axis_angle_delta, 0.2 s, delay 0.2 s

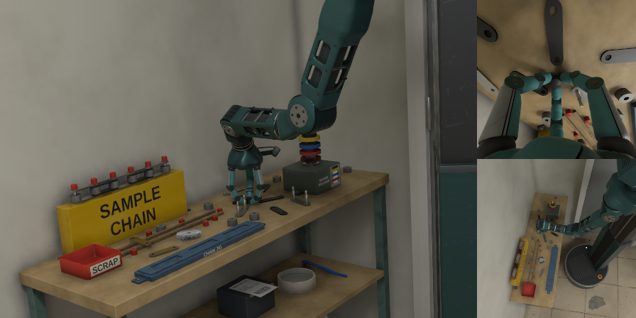R 417 -304 15, 0 0 -100, -3 100 0, 16, tips 0 -18 151, 14 8 152, -13 7 151. Base. Camera -13 1513 571, 23 -94 -23, -97 -22 -8

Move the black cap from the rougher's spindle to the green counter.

position: 0.0 0.0 0.3; gripper: 1.8; thumb: 0.0 0.1 0.0; index: 0.2 0.2 0.1; middle: 0.0 -0.1 0.0
base: 0.0 0.0 0.0
